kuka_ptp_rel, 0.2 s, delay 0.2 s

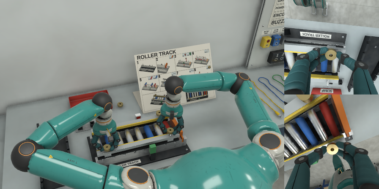R joints 113 44 -62 113 101 -100 -153, 393 -16 123, 0 0 -100, -37 -93 0, 21, tips 0 -19 145, 12 19 146, -12 18 146. L joints 106 91 -66 129 -73 91 156, 390 259 114, 0 0 -100, -5 100 0, 21, tips 0 19 145, 12 -18 146, -12 -19 146. Torso joints 405. Base. Camera -399 370 1003, 75 -25 -62, -31 -95 0

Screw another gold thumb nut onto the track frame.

R: PTP_REL {A1 -0.35, A2 -0.04, A3 -0.21, A4 0.24, A5 -0.41, A6 0.24, A7 0.09}
R: GRIP(5.9)
L: GRIP(5.5)
